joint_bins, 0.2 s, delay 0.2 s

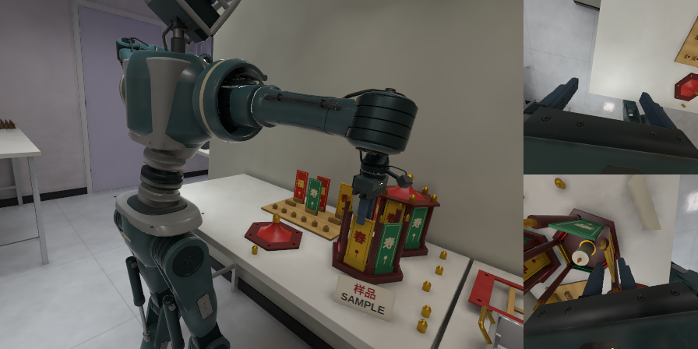R joints 100 92 -112 114 -95 78 -68, 339 -442 171, 0 1 -100, -100 -1 0, 26. L joints -12 117 21 108 -62 88 -155, 379 388 380, 1 -1 -100, 0 -100 1, 110. Torso joints 491. Base. Camera -366 -702 463, 71 65 -27, 70 -71 9

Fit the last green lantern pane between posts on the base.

130 107 136 124 137 136 188 60 128 128 128 128 128 128 128 255 128 128 128 128
